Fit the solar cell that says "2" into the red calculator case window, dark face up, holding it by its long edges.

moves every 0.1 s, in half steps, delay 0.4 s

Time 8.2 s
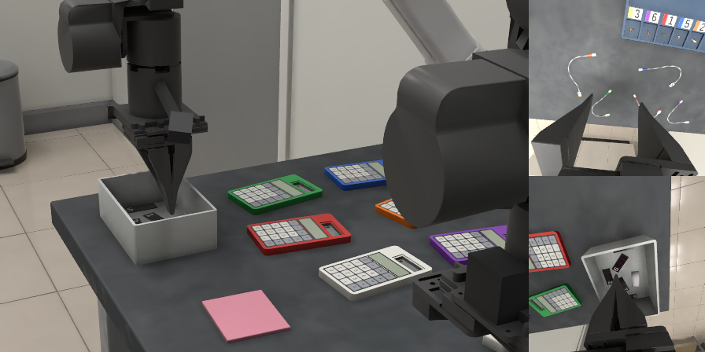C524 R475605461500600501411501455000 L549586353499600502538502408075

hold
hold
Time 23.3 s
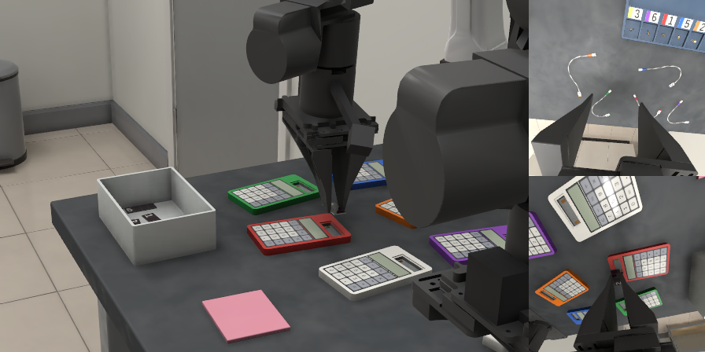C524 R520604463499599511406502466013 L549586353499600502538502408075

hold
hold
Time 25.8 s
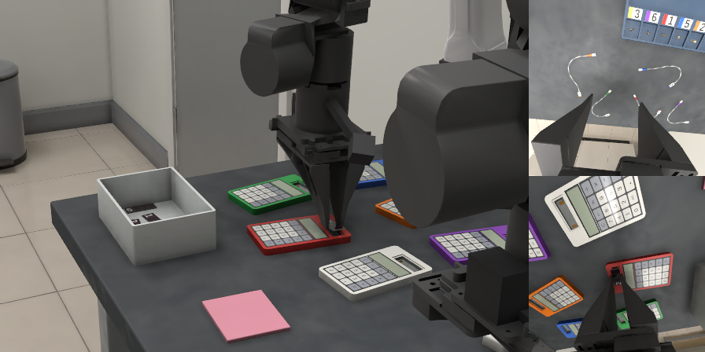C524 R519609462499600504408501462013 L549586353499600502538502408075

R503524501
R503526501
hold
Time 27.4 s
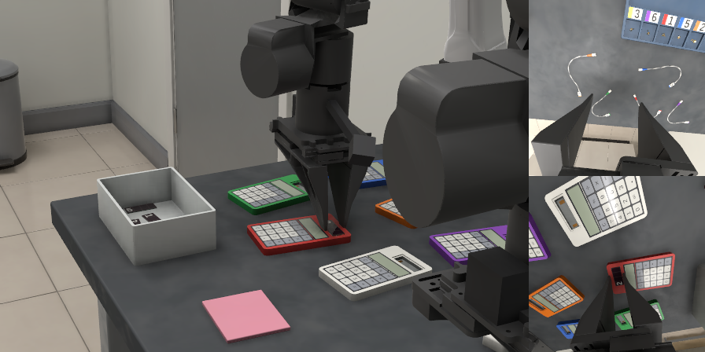C524 R519609462500600504408501462019 L549586353499600502538502408075

hold
hold
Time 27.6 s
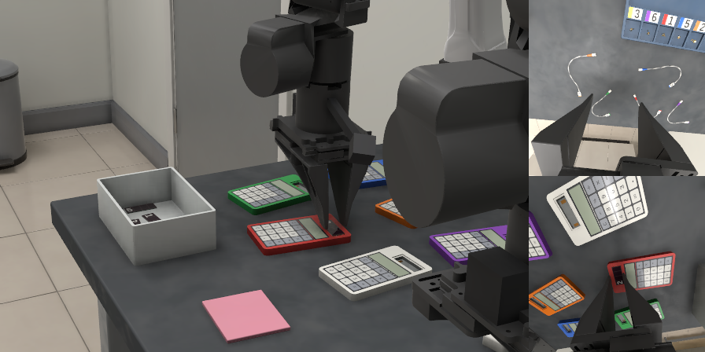C524 R519608462500600504408502462019 L549586353499600502538502408075

hold
hold
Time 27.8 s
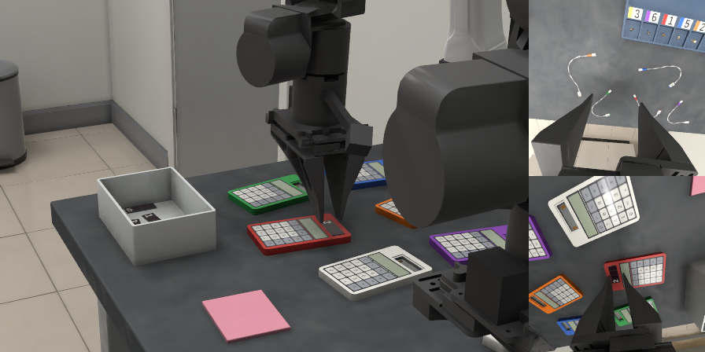C524 R518606461499600503408500461019 L549586353499600502538502408075

R504490503491502500480
R505502506490504498500
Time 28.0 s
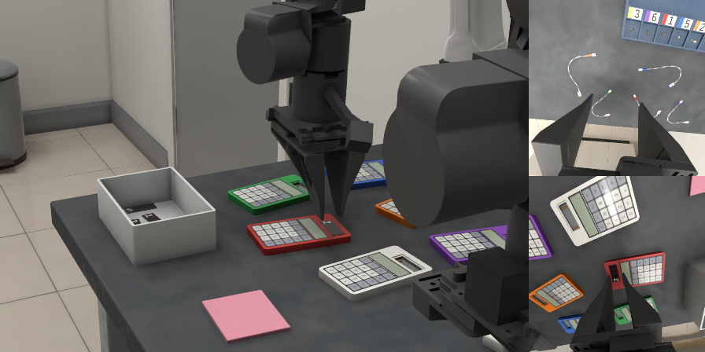C524 R518605461499600503408501461019 L549586353499600502538502408075

R508520512493504494500
R510532513496504491500
R506528504
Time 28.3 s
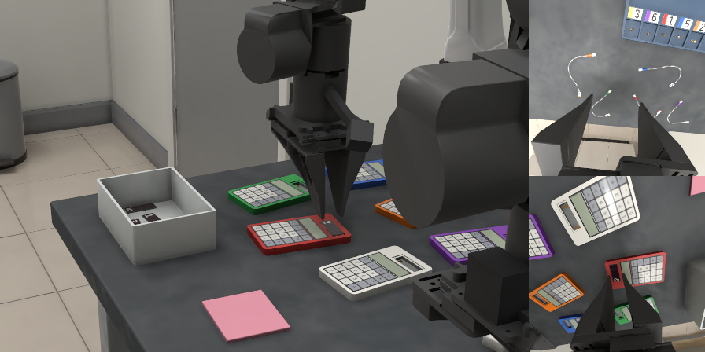C524 R518605461499600503408501461019 L549586353499600502538502408075

R503520496496500495500
hold
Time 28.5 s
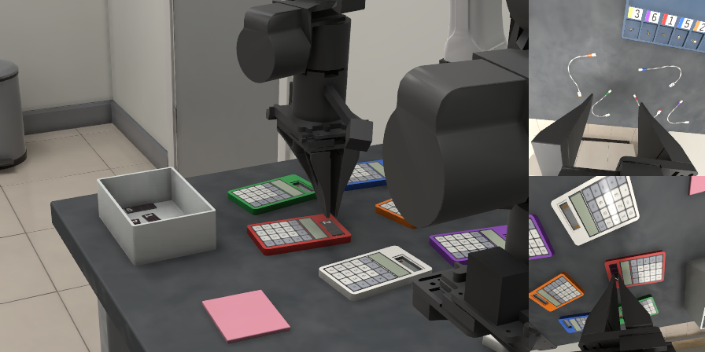C524 R518605462500600503407501462000 L549586353499600502538502408075

hold
R503514496
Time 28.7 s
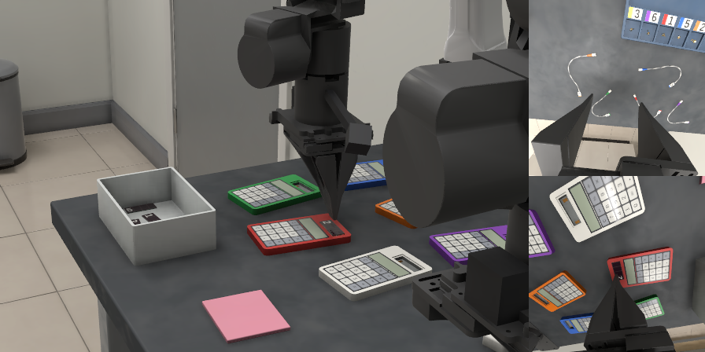C524 R519607463501600503407502463000 L549586353499600502538502408075

hold
hold
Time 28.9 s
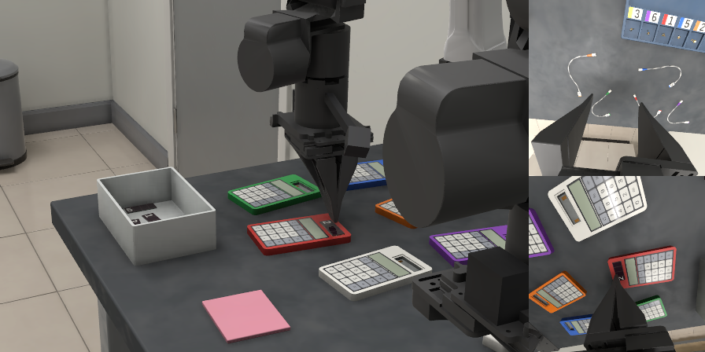C524 R520608464502600503407503464000 L549586353499600502538502408075

R497506484496496500500
R492500473492496502500
R490500469491494504500
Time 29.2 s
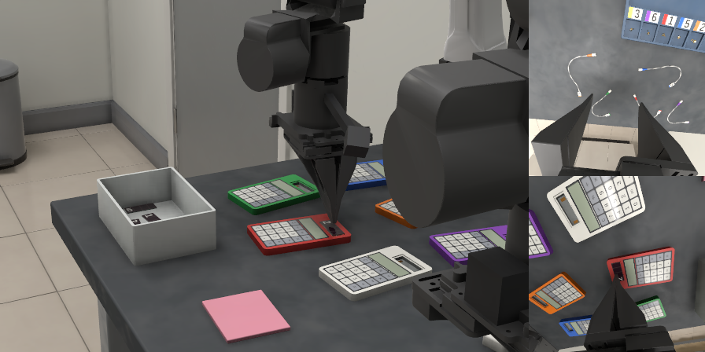C524 R519608464502600502407503464000 L549586353499600502538502408075

hold
R490500474492496502500
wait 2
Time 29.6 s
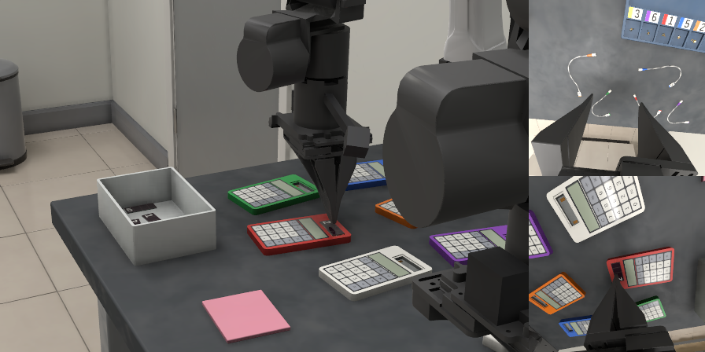C524 R519608463502600502407502463000 L549586353499600502538502408075

hold
R492498479
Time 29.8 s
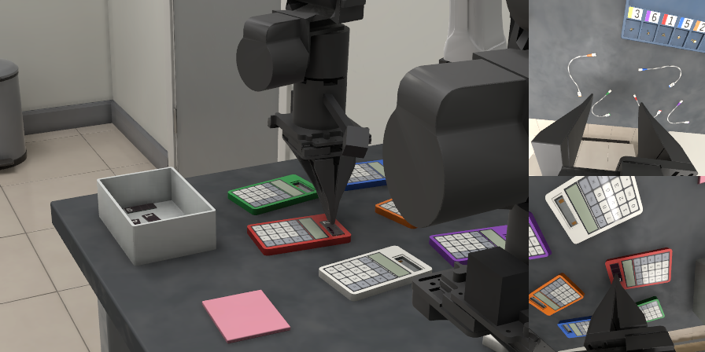C524 R519608462501600501407501463000 L549586353499600502538502408075

hold
hold
R489502485497494504500
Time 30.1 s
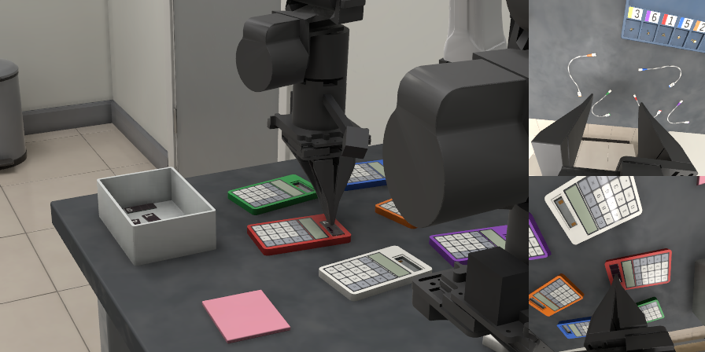C524 R519608462501600501407501463000 L549586353499600502538502408075

R484504490501494506500
R482506491
R481510489503494505500
R478510491501496506500
R473510491501498506500
R472508491
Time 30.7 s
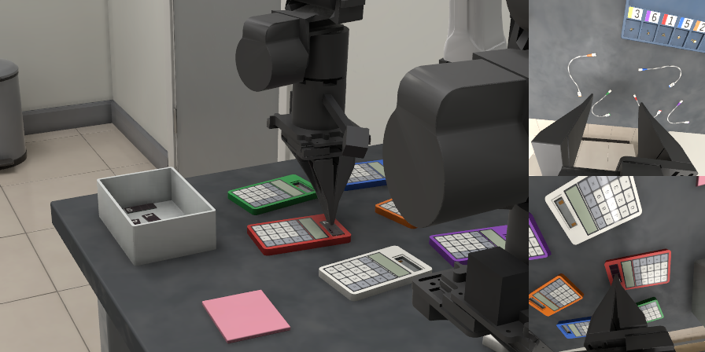C524 R519608462501600501407501463000 L549586353499600502538502408075

R472504491
R473494486496500511500
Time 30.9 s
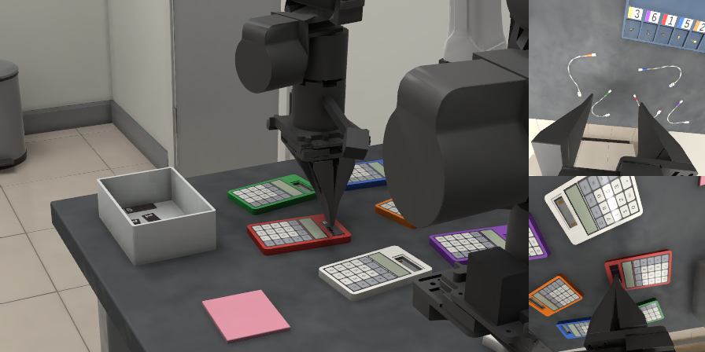C524 R519609462501600502407501462000 L549586353499600502538502408075

R476484483495500513500
R489490490496502511500
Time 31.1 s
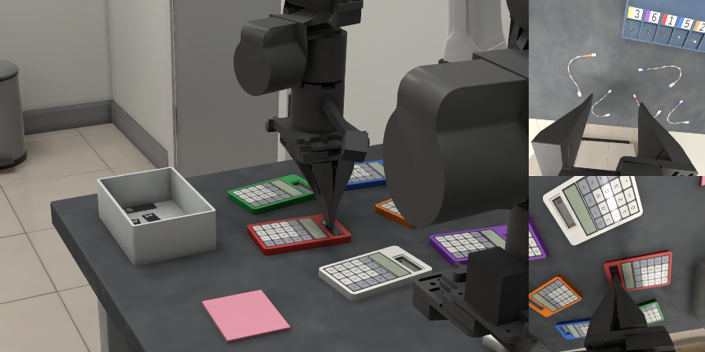C524 R518609462501600502407501463000 L549586353499600502538502408075

R498498496499502507500
R497502493501502506500
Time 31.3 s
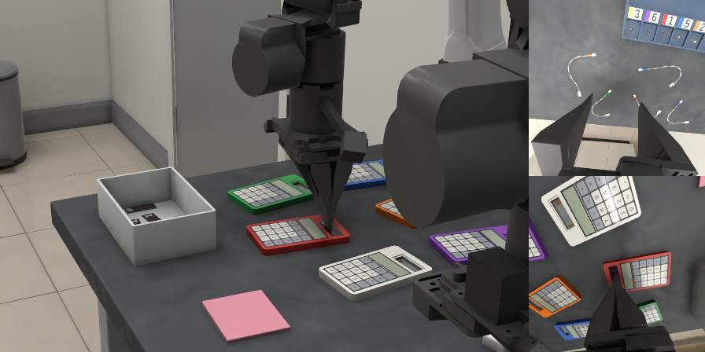C524 R518609462501600502407501462000 L549586353499600502538502408075

R494506487
R492508484
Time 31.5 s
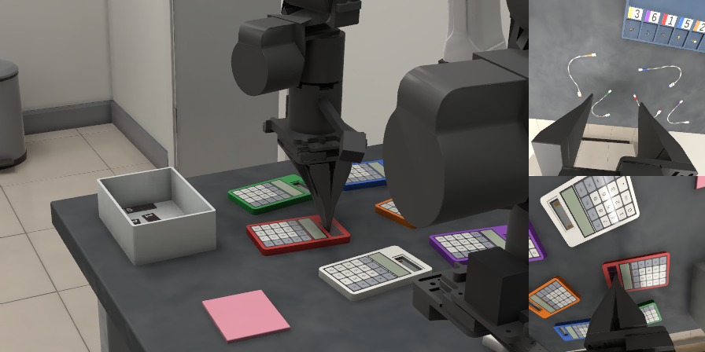C524 R518609461500600501407500462000 L549586353499600502538502408075

R493508486
R498510492505502502500
R504510500508502498500
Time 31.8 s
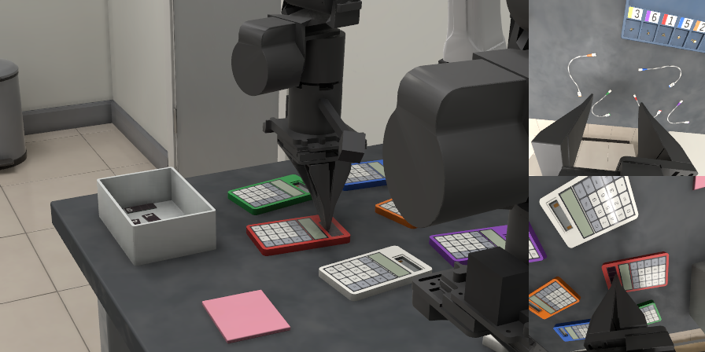C524 R518609461500600501407500463000 L549586353499600502538502408075

R505510502510502498500
R505510506
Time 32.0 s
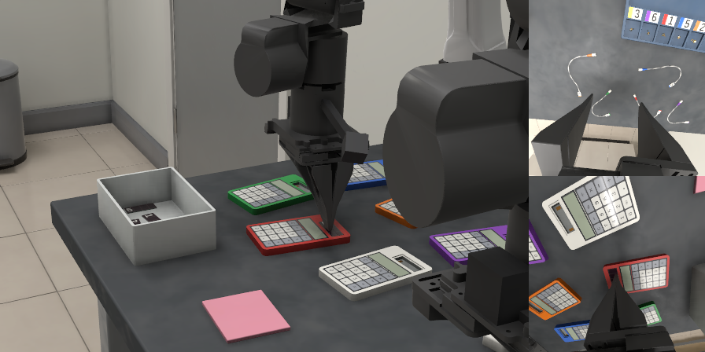C524 R518609460500600501407500462000 L549586353499600502538502408075

R512518521512500492500
R521526534515498489500
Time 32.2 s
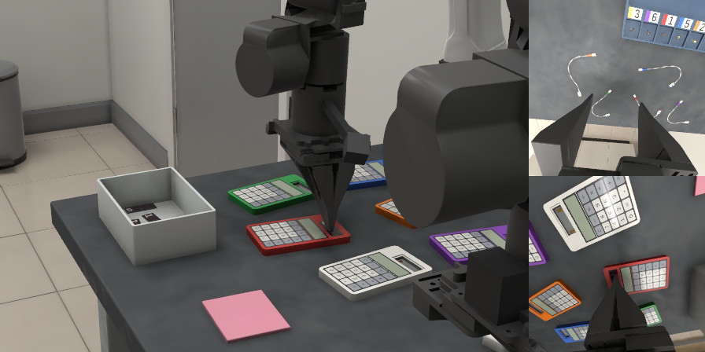C524 R518609460500600501407500462000 L549586353499600502538502408075

R522528536
hold
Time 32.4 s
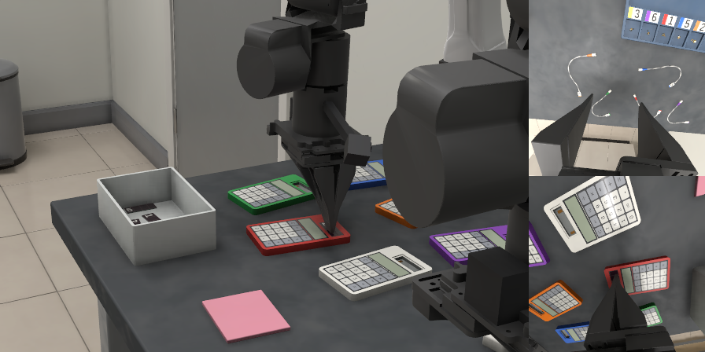C524 R519609460500600502407501463000 L549586353499600502538502408075

R523528534515496489500
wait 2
R508498521507498497500
R494470510502498504500
R491454509500498504500
R491442509
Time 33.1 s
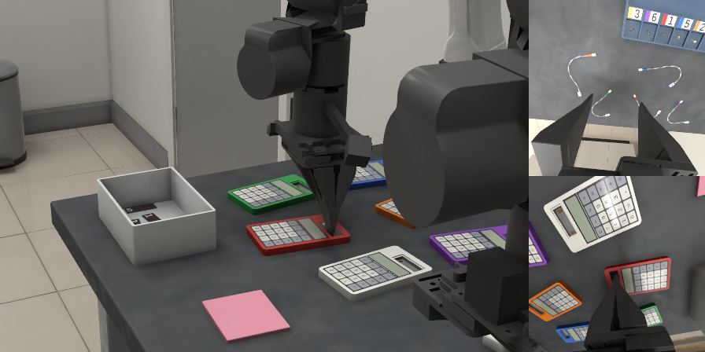C524 R519609461500600502407501463000 L549586353499600502538502408075

R491436509499498507500
R492438511499498507530
R497452512
R497466512
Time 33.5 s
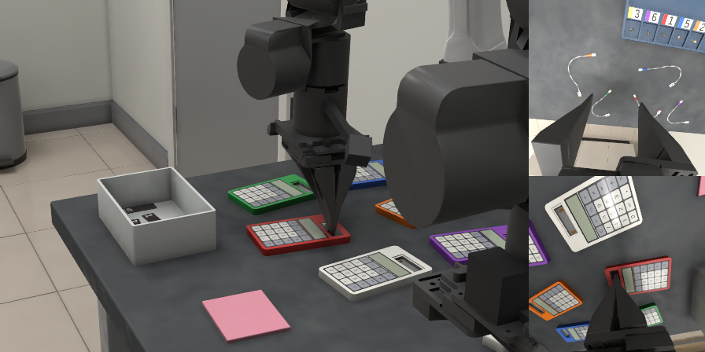C524 R519609461501600503407502462000 L549586353499600502538502408075

hold
hold
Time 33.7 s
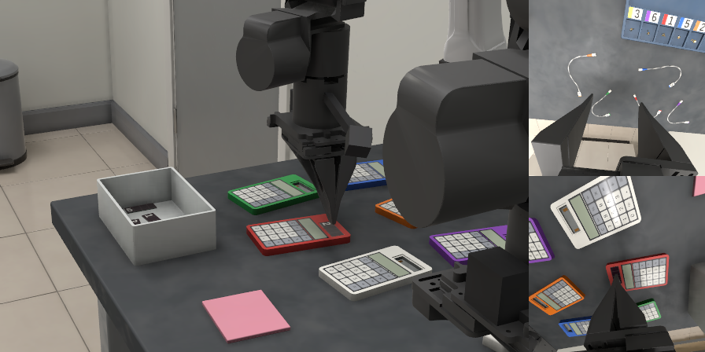C524 R519607461501600503407502462000 L549586353499600502538502408075

hold
hold
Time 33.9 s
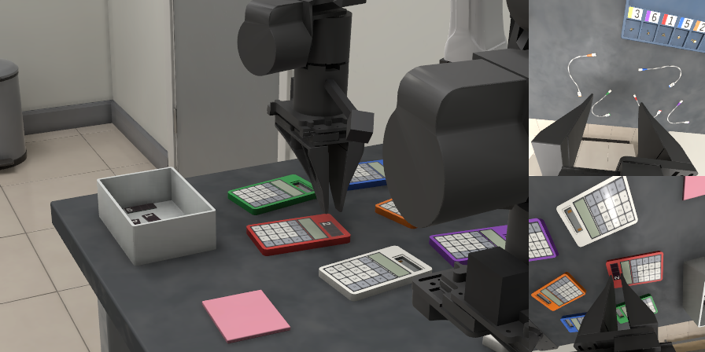C524 R519603461500600501407500462024 L549586353499600502538502408075

hold
hold
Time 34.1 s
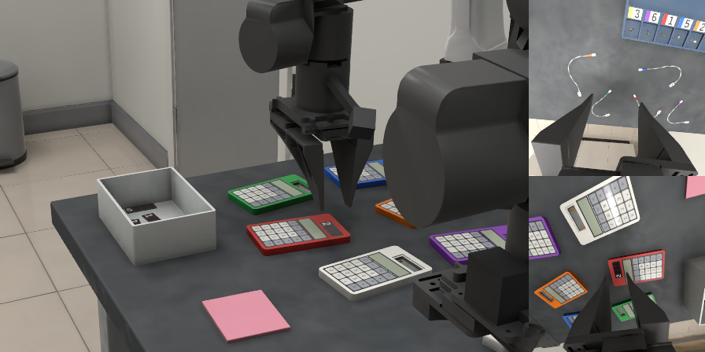C524 R519603462500600502408501462030 L549586353499600502538502408075

hold
R488456503499502507514
R488432503499504507537
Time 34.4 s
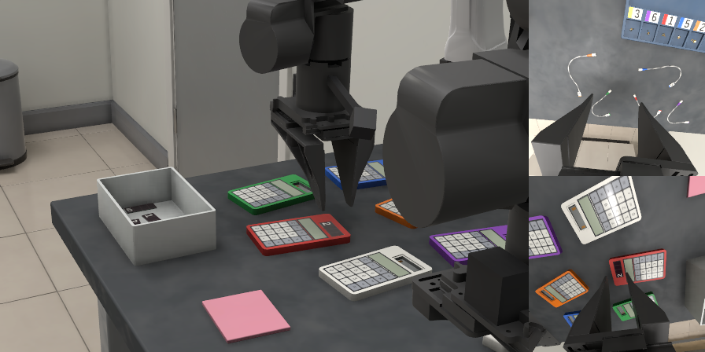C524 R519603462501600503408502462030 L549586353499600502538502408075

R488400503499506507500
R489378505499506507513
R494384512
R500408518
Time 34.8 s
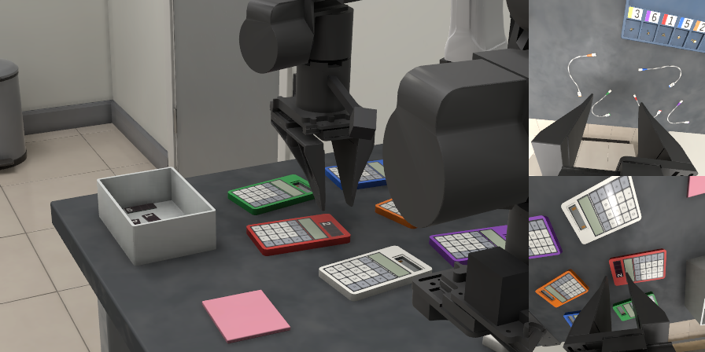C524 R519602462501600503408502462039 L549586353499600502538502408075

R507442523
hold
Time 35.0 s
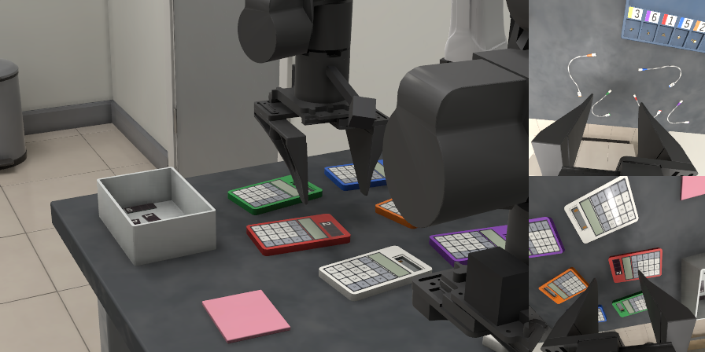C524 R519598461500600502407501462067 L549586353499600502538502408075

R506478522
hold
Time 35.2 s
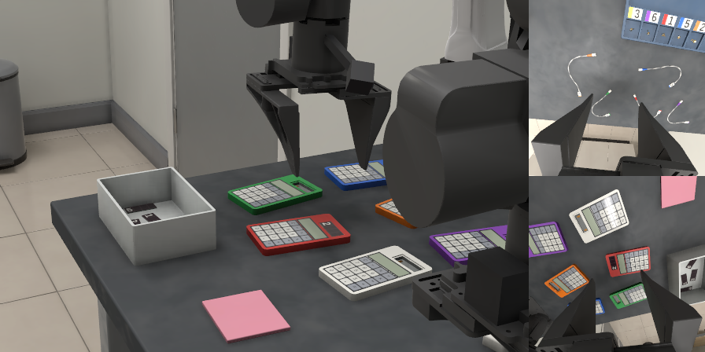C524 R517592460498600500407498462074 L549586353499600502538502408075

hold
hold
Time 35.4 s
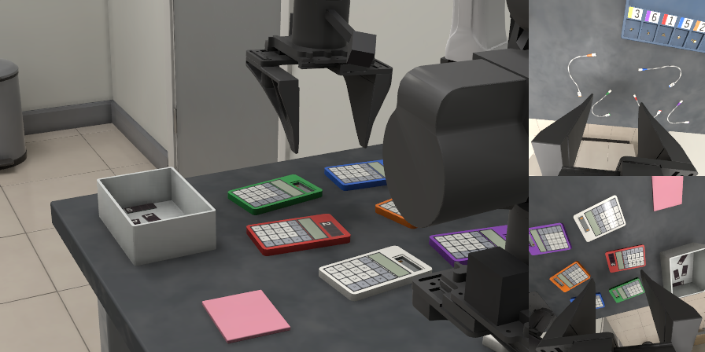C524 R517585460498600500407498463074 L549586353499600502538502408075

hold
hold
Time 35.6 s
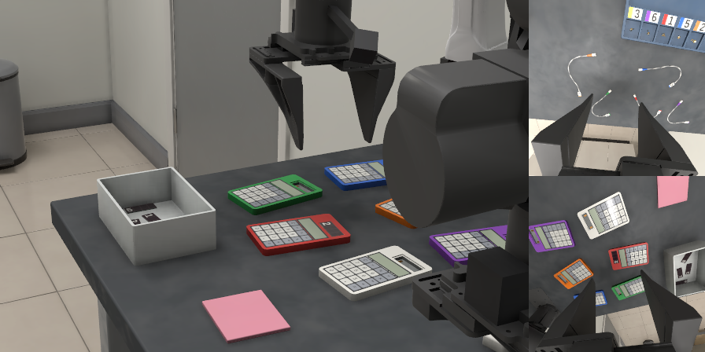C524 R518584461500600502407500463074 L549586353499600502538502408075

hold
hold
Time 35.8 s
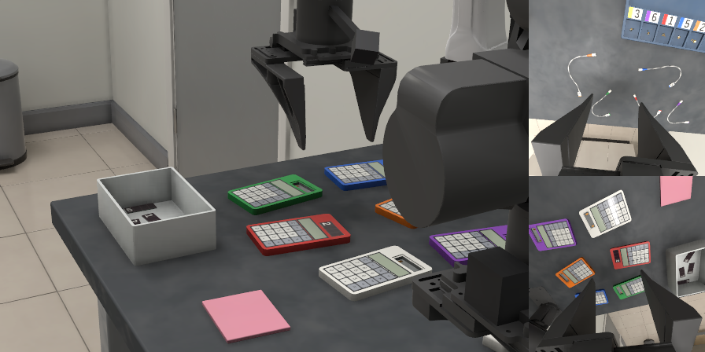C524 R519584461500600502407501463074 L549586353499600502538502408075

hold
hold
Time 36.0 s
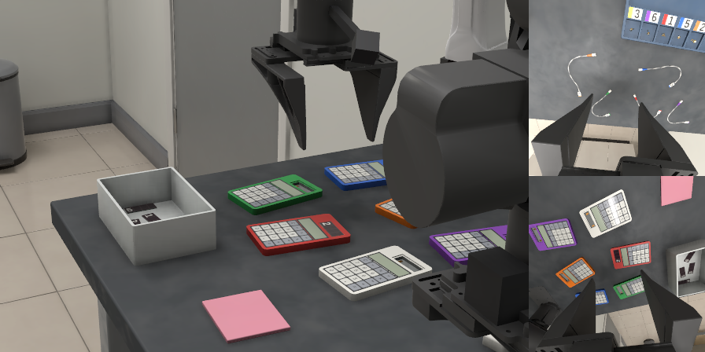C524 R519584462501600502407501463074 L549586353499600502538502408075

hold
hold
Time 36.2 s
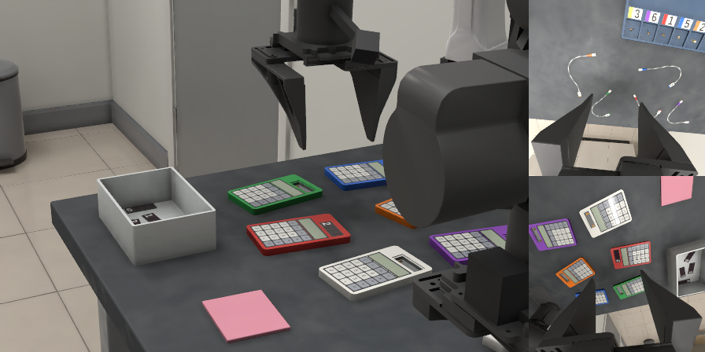C524 R519584462501600502407501463074 L549586353499600502538502408075

hold
hold
